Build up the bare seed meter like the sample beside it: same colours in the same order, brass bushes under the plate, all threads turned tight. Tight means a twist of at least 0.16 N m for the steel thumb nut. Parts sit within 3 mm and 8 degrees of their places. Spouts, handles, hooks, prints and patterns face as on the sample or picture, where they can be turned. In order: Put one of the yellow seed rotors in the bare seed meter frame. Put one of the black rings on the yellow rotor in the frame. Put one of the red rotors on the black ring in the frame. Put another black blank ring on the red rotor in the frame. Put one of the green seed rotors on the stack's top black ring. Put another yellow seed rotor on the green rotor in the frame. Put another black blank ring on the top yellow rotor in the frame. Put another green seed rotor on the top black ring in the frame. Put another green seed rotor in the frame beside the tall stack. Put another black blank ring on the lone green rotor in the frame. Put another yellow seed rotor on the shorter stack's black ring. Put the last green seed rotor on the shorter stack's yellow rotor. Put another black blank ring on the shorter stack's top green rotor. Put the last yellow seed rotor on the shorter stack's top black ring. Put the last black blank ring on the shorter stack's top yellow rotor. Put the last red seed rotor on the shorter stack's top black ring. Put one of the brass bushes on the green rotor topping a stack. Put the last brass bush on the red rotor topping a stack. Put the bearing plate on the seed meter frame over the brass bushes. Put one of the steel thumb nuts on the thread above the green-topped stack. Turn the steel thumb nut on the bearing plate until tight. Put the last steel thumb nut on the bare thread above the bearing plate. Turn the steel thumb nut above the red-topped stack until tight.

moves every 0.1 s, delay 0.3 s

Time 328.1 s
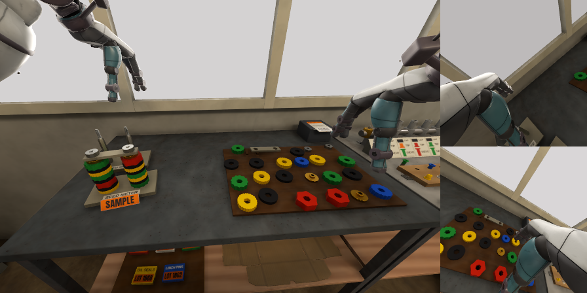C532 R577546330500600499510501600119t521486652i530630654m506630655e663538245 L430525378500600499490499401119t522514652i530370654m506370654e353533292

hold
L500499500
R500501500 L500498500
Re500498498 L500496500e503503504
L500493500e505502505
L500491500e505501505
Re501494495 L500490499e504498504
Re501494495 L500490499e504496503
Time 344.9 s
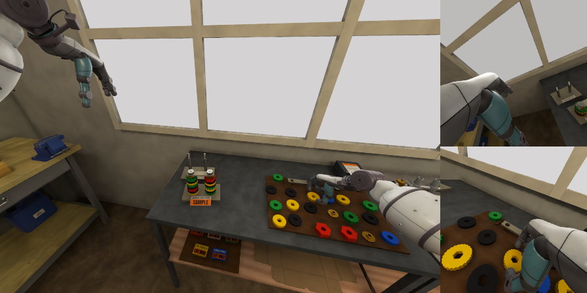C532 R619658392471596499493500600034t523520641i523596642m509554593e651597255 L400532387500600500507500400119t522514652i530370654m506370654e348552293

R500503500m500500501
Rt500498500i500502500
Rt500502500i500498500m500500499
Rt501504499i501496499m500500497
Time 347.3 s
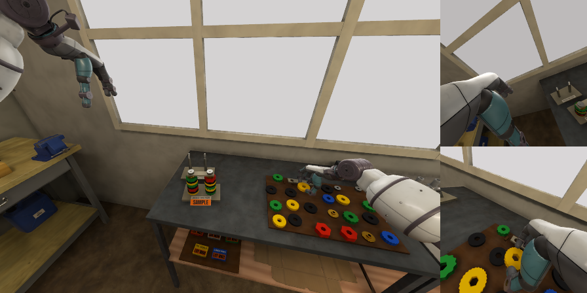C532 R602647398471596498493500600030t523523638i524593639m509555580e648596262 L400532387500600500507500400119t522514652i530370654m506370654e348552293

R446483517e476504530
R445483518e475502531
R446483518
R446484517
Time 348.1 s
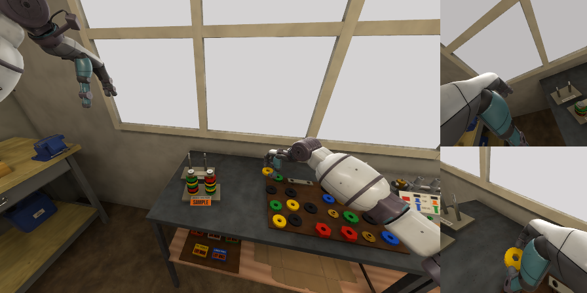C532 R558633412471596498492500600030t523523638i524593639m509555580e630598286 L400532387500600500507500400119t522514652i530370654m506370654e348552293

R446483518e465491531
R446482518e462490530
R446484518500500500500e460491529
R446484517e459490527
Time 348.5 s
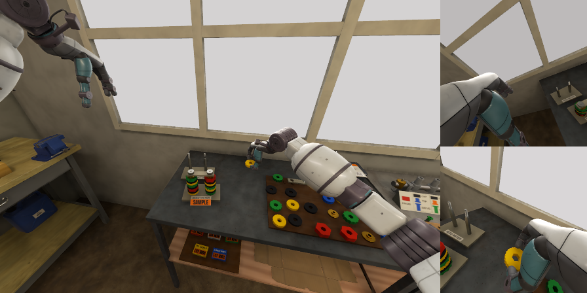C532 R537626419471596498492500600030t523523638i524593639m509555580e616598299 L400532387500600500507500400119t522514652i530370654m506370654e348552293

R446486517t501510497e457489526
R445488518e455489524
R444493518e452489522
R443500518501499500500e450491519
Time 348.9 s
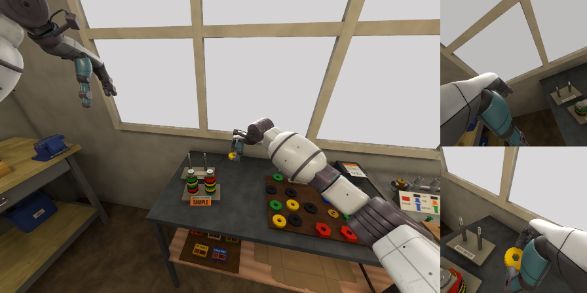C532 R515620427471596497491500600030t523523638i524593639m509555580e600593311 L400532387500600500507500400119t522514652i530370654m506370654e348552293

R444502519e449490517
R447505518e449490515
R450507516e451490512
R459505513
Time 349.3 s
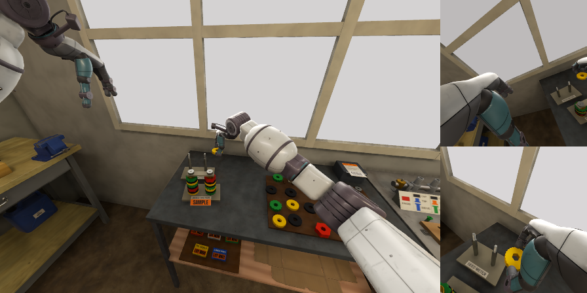C532 R492617434471596497491500600030t524523637i524593639m509555580e581589321 L400532387500600500507500400119t522514652i530370654m506370654e348552293

R473503509
R486502505
R495501502
R499500501
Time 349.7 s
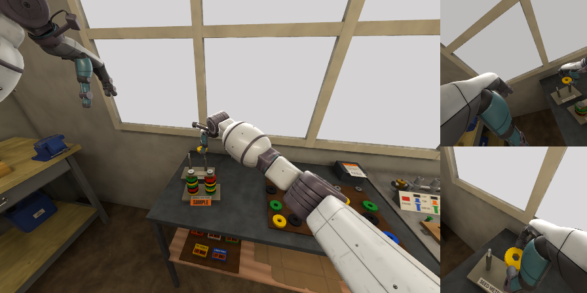C532 R472619441471596497490500600030t524523637i524593639m509555580e561584326 L400532387500600500507500400119t522514652i530370654m506370654e348552293

hold
hold
hold
R490500499
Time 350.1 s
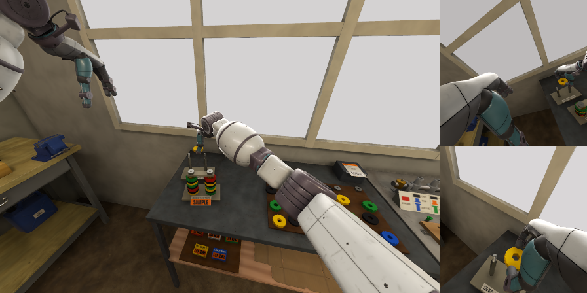C532 R468619442471596498490499600030t524523637i524593639m509555580e557583327 L400532387500600500507500400119t522514652i530370654m506370654e348552293

R480500498501500499500
R470500497502499499500m500500499e485489504
R469501497503499498500e489482506
R476503497e492483505
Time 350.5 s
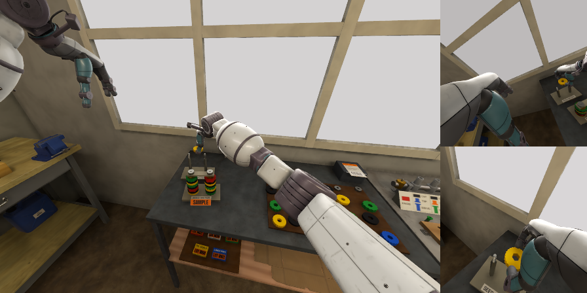C532 R467619442471596498491499600030t524523637i524593639m509555580e556583326 L400532387500600500507500400119t522514652i530370654m506370654e348552293

R485507498t500509498e494491502
R495510500e498497501
R499513500e501499500
R501518500e503498500
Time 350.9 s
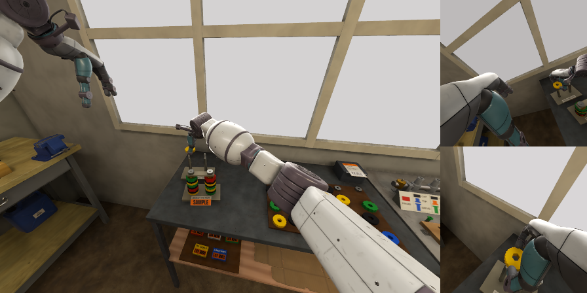C532 R456620441473596500489497599030t524523637i524593639m509555579e551578328 L400532387500600500507500400119t522514652i530370654m506370654e348552293

R500522500e502497500
R500524500e501497501
R500521500e501495501
R500517500e501493502
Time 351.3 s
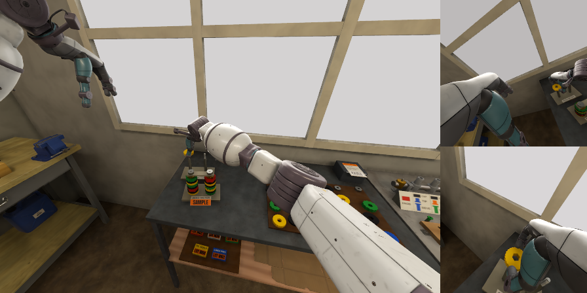C532 R454625441473596500489497599030t523523637i524593639m509555579e550577329 L400532387500600500507500400119t522514652i530370654m506370654e348552293

R500516500e500493502
R500522500e498497501
R500528501e494505498
R500531501e493512496
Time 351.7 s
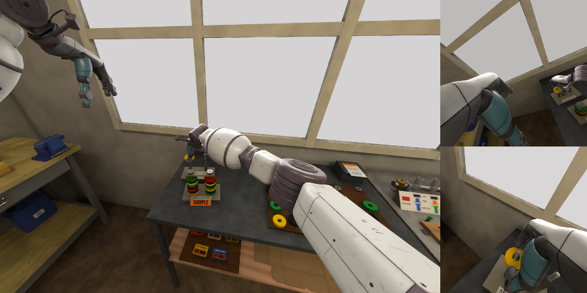C532 R454634441473596500489497599030t523523637i524593639m509555579e550575329 L400532387500600500507500400119t522514652i530370654m506370654e348552293

R501532500e492515495
R501534500e491516495
R500531501e489515495
R500528500e490513495
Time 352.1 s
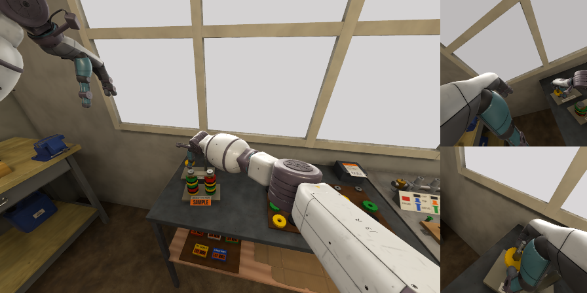C532 R454644441473596500489497599031t523523637i524592639m509555579e548576329 L400532387500600500507500400119t522514652i530370654m506370654e348552293

R500521500
R500512500
hold
hold
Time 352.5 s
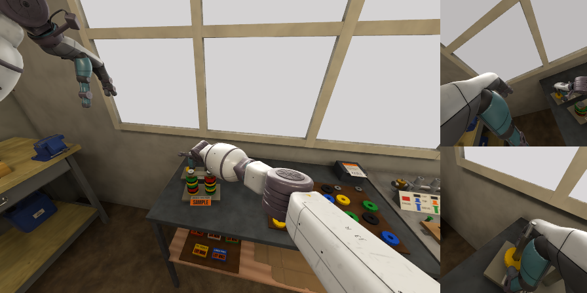C532 R454656441472596500489497599031t523523637i524592639m509555579e544582327 L400532387500600500507500400119t522514652i530370654m506370654e348552293

hold
R500499500t500507499i501494498
R500498500t500502500i500498500
R500497500t500500501i500500501
R499496500t500499502i500500502
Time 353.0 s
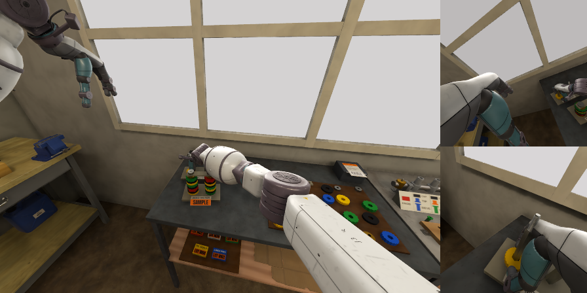C532 R454659441472596500489497599030t524523637i524593639m509555579e543583326 L400532387500600500507500400119t522514652i530370654m506370654e348552293

R499496500t498499502i500500502
R499497500t497499503i499501503
R500498500t499498503i499502503
Ri499502502m500499506
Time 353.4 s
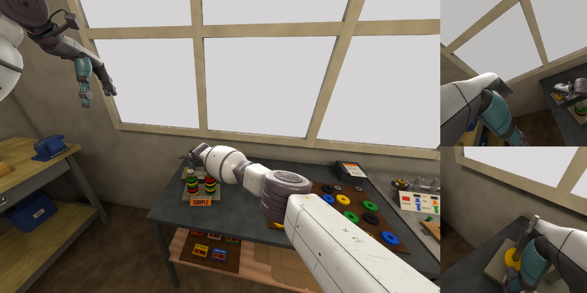C532 R454658441472596500490497599032t523522639i524594641m509555579e543583326 L400532387500600500507500400119t522514652i530370654m506370654e348552293

Ri500502500m500500507
Rt501499501i500502500m500500507
Rm500500507
Rt500499500m500500506
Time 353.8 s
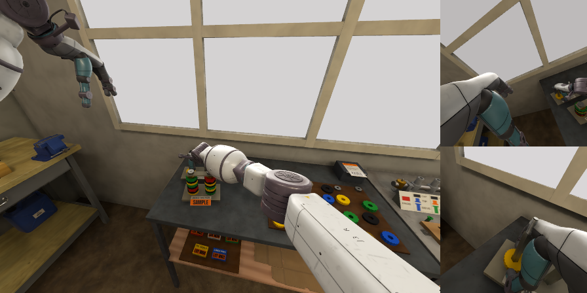C532 R455658441472596500489497599035t522520642i523596644m509555582e544583326 L400532387500600500507500400119t522514652i530370654m506370654e348552293

Rm500500505
R499495500m500500503
R499487500
R500473500
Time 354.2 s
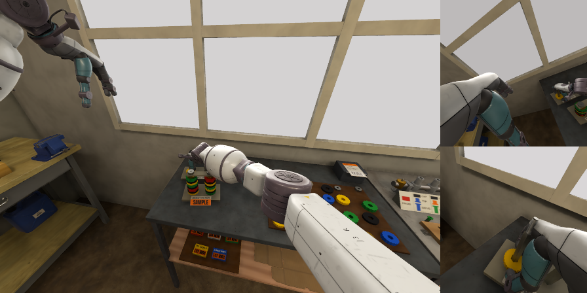C532 R454658441472596500489497599037t523519642i523597644m509555591e544583327 L400532387500600500507500400119t522514652i530370654m506370654e348552293

R501461500
R500450500e515474507
R499444499e514470508
R502443499e515470507
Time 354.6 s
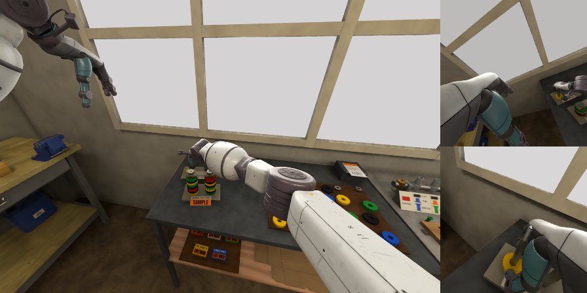C532 R454651441472596500489497599037t523519642i523597644m509554593e546581327 L400532387500600500507500400119t522514652i530370654m506370654e348552293

R506445498e517473505
R518455494500501500500t500501499i500499500e529478503
R536470488500502500500t500505499i500495499m500500499e547486499
R550485482499503501500t500501498i500499498m499500500e559495495
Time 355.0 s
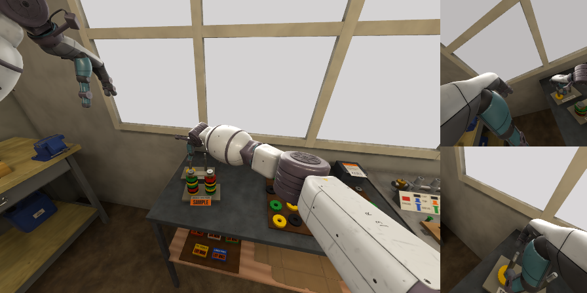C532 R455631441473596501490496599037t522519642i523597644m509554593e552570330 L400532387500600500507500400119t522514652i530370654m506370654e348552293

R556493481498503501500t500504499i500497499m500500499e562499491
R556497481498504501500t501509498i501492498m500500496e559500488
R555500480499504500500t501500500i500500499m500500501e556501485
R554500480499504500500t501503500i501497499m500500499e554501482
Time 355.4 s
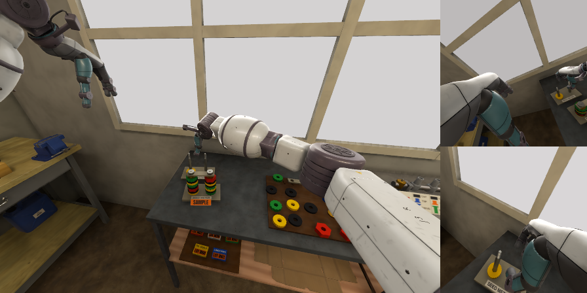C532 R469617436472596502493496600033t522521641i523595642m508554592e569564330 L400532387500600500507500400119t522514652i530370654m506370654e348552293

R554501480498503500500t501506498i501494498m500500496e552501480
R555504480498503500500t500496498i500504499m500500501e550502478
R556506481499503501500e549502476
R556508481499504501500i499508500e546502474
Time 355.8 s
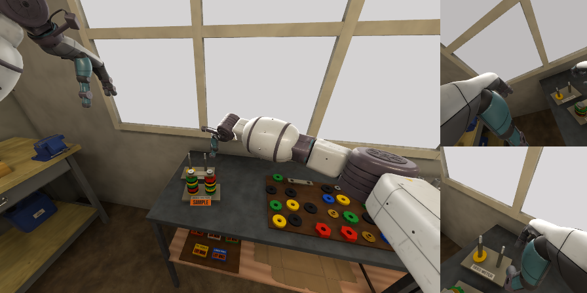C532 R491616428472596503499496600027t523525640i524591641m508554591e592564324 L400532387500600500507500400119t522514652i530370654m506370654e348552293

R555512481498504500500e543504473
R552515481498504500500e540506473
R551519481499504500500e538507472
R550522482499504500500e536508470
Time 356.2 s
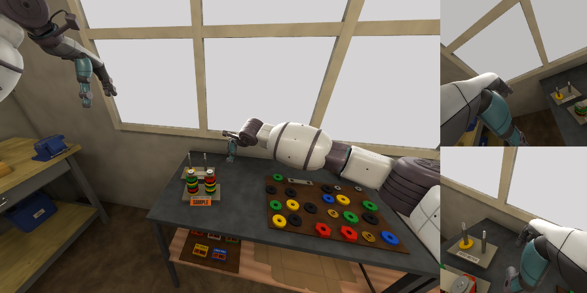C532 R513618420472596504504497600033t523521638i524595640m508554592e612565314 L400532387500600500507500400119t522514652i530370654m506370654e348552293

R551522483499503500500e533506469
R550525482499503501500e531507469
R549526482499504501500e529507469
R547530483499504500500e526509470
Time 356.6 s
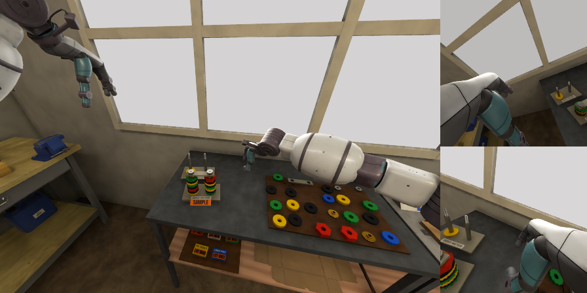C532 R534625412472596505510498600034t524521638i523596640m508554593e628567303 L400532387500600500507500400119t522514652i530370654m506370654e348552293

R544531485499504500500e522509472
R540536486499504500500e518510475
R533536488499503500500
R525531491500503500500
